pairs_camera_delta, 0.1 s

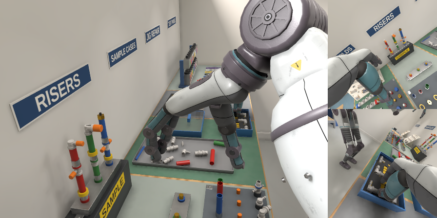R 436 21 1516, 6 93 36, -27 37 -89, 9, tips 21 37 153, 23 79 155, 9 54 93. L 58 81 463, 6 91 42, 94 9 -32, 119, tips 22 14 152, 30 -130 154, 6 -130 154. Base. Camera 714, -6 -91 -41

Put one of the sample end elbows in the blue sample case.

R: position x=-1 y=-2 z=-1 rotation rx=-0.1 ry=+0.0 rz=+0.0 grip=+1 thumb thumb_x=+0 thumb_y=+0 thumb_z=+1 index index_x=+0 index_y=+0 index_z=+0 middle middle_x=+0 middle_y=+0 middle_z=+0 | L: position x=+0 y=+0 z=+0 | base forward=+0 left=+0 turn_left=+0.0
